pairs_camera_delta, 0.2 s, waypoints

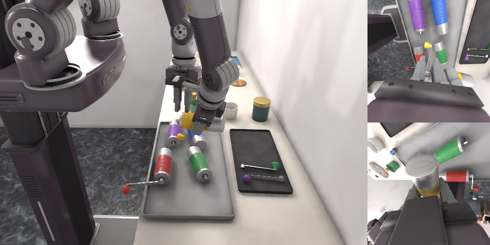R 43 0 777, -16 47 87, -26 83 -50, 50. L -3 -45 824, -3 91 42, 95 15 -26, 20. Base. Camera 576, -1 -86 -51

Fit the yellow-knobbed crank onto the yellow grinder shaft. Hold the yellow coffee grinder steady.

R: position x=-4 y=+6 z=-10 rotation rx=-1.3 ry=-0.7 rz=-0.2 grip=-10 | L: position x=-5 y=-23 z=-9 rotation rx=+0.0 ry=-0.3 rz=-0.1 | base forward=+0 left=+0 turn_left=+0.0
